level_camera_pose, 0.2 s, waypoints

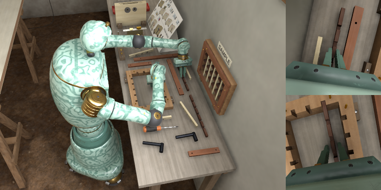R 81 1170 1075, -5 93 35, 98 -1 18, 27. L 276 1177 1169, 7 93 -37, -98 -1 -19, 11. Base. Camera 1196, 1 76 64, 100 -1 0
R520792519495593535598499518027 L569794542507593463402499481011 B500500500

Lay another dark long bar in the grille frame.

R520792519495593535598499517027 L569794542507593463402499481000
